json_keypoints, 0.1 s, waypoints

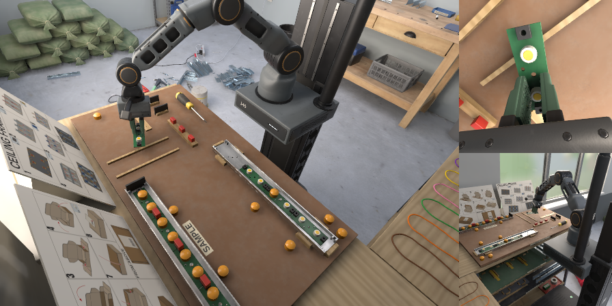R 605 -110 79, 10 19 -98, 90 -43 1, 16. Base. Camera 850 581 680, -50 -50 -71, -77 64 9
{"arm": {"points": [593.2, -132.5, 196.1, 588.9, -102.5, 78.7, 621.0, -117.8, 79.0]}, "base": [0.0, 0.0, 0.000]}

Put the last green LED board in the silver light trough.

{"arm": {"points": [554.0, -88.1, 202.0, 553.5, -60.7, 84.7, 572.3, -67.7, 84.7]}}
